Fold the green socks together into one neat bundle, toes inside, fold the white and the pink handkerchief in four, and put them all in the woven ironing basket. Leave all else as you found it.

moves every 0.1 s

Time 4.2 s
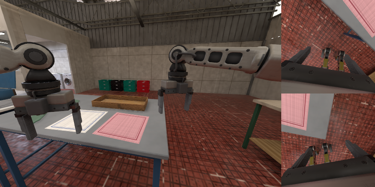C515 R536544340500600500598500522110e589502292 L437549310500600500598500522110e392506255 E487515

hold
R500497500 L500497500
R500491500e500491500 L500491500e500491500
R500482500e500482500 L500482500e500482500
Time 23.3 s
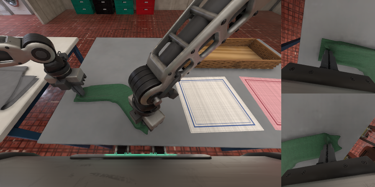C556 R504591278500600500560500420003e552484295 L432591311501600499600499508002e378518267 E500556

hold
R500500501500499500500
hold
hold
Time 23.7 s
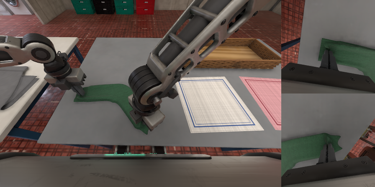C556 R504591279500600500560500420003e552485295 L432591311501600499600499508002e378518267 E500556

R504498495500500500540 L494498500500500501540
R507495491501500501540 L489496499500500500540
R505491494505500504535 L492492499501500495536
R501490498508500506500e500480485 L497489500502500491500
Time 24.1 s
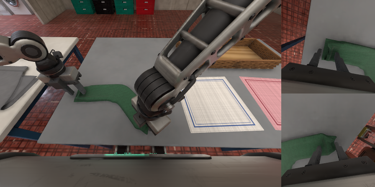C556 R506588276496600505560506420044e553481293 L429588310506600500600494508044e376519262 E500556

R500493500e498486489
R500498500502500501500e499495497 L500498500
L501500501500500500500
hold
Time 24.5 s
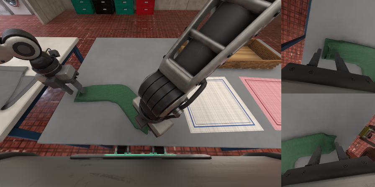C556 R506587276494599508560510421044e552478290 L429587311509600501599491508044e374520259 E500556

hold
hold
R500506499499501500500 L501506499
R501511498 L502512499499501499500
R501513499 L502513500
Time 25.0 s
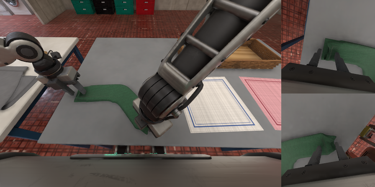C556 R506589276494600507559509420044e551479291 L430590310509600500599491507044e375520260 E500556

R500511499 L500511500
R500506500 L500507499
R500503500
R500503500
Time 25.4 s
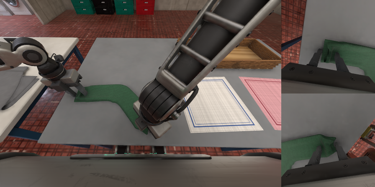C556 R506592276494600507559509420044e549481293 L430592311509600501599491507044e375521261 E500556

hold
R500503500500500500492 L500503499500500499492
R499503502 L502502500
R497502505501500500492 L505502500
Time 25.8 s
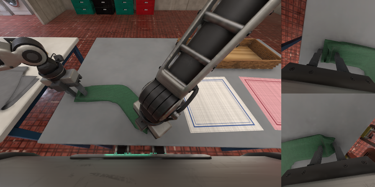C556 R506592276494600507559509420036e549481293 L430592311509600501599491507044e375521261 E500556

R496502506 L506502500
R497502505500500500492 L506502500500500499500e503496505
R497502505 L505502500500500500492
R497502504500500500492 L506502500
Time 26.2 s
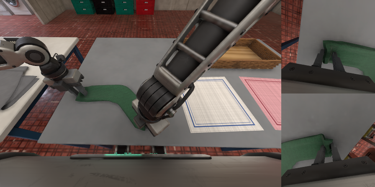C556 R504592277494600507559509420020e549481293 L432592311509600501599491507028e376519263 E500556

R497502505 L504502500499500499492
R497502504500500500495 L504501500
R497502504 L504502500500500500492
R498502504500500500497 L505502500
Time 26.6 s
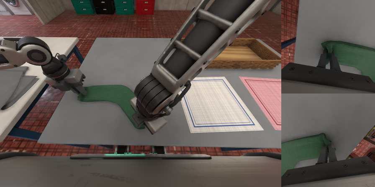C556 R503592278494600507559509420006e549482293 L434592311510599501599490507012e376519264 E500556

R497503504 L504502500500500500495
R498502504e495500499 L503502500
L501502500499500500497
R499503502500500500497
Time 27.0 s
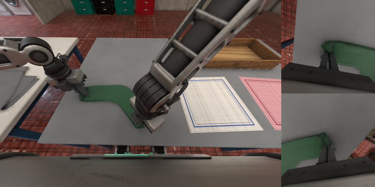C556 R503592279494600507559509420004e549482293 L435592311510600501599490507005e377519265 E500556

hold
hold
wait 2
R497491505499497498500 L500502500500500499500
R493479510497494496500 L500502500500500497500
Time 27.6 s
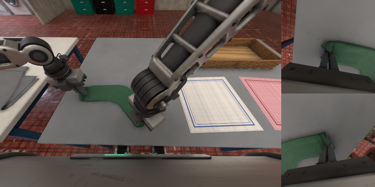C556 R502589281496600506561507421004e550481293 L435592311511599500599489507005e377519265 E500556

R489472514494493495500 L500501500500500496500
R486470518493493494500 L500501500501500495500
R482473523493492494500 L500500500501500494500
R478479526494492494500 L500500500500500493500
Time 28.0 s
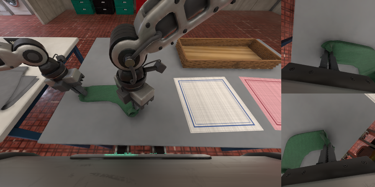C556 R495577289504600496570494429003e555484295 L435592311519598501598481507005e375521261 E500556

R475487527494493494500 L500500500500500493500
R472494527495493494500 L500498500501500493500
R470502526495492494500 L500498500501500493500
R469510524495492493500 L500499500501500493500
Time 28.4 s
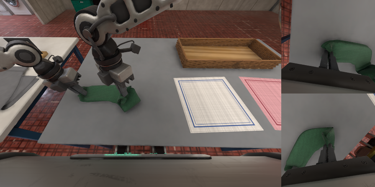C556 R483575301515598488576481438003e543493299 L435591311529596502595471507005e373522257 E500556

R471519521495492493500 L500499500501500494500
R475525517495491493500 L500499500500500495500
R482527512496492493500e469543501 L500499500500500496500
R489525507497494494500e478541501 L500499500500500496500
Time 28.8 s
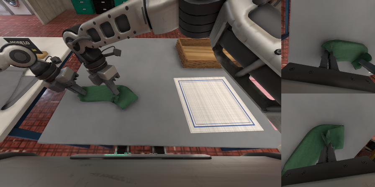C556 R473586307527595482580468449003e526509300 L435590311536593503593464506005e372523254 E500556

R495516504e489526501
R498505502500499499500e497509500
Re499499499
hold
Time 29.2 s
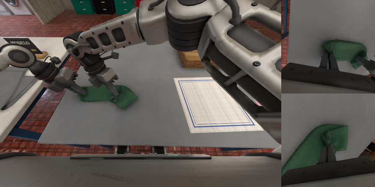C556 R472588308529594482580466451003e523515300 L435590311537593502593463506005e372524253 E500556

hold
R490499506503500506520
R482494511507500511500
R490478508507504509500
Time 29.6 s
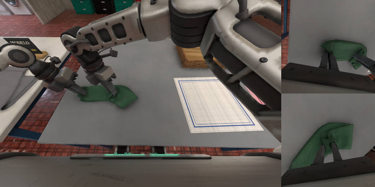C556 R468586310520597488583477448023e524514300 L435590311537593502593463506005e372524253 E500556

R506464502505508506500
R528468501504511504500
R547481502503513503500
R556491503502513503500
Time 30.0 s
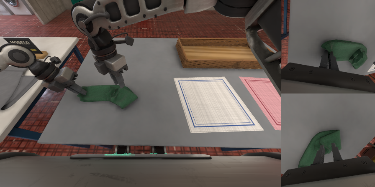C556 R482574311512599492573486434023e541502303 L435590311537593502593463506005e372524253 E500556

R559495503502511502500
R560497503502511502500e560486495
R559497504502511502500 L501499500
R559497504503511502500 L504491500500502504500
